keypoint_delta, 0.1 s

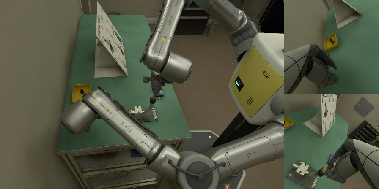R 92 512 493, 1 100 -1, -15 1 99, 6, tips 16 34 134, 17 67 136, 7 47 79, -11 43 71. L -181 611 375, 0 100 0, 46 0 -89, 17, tips 16 -32 134, 26 -65 135, 7 -66 135, -11 -47 60. Base. Camera 688, 6 74 67, 100 -8 0

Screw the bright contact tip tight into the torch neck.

R502499500506500510488499493t500500500i500500499m500500500r500500500 L500500500494499514508499487t499483494i498509497m500507497r500501500 B500500500
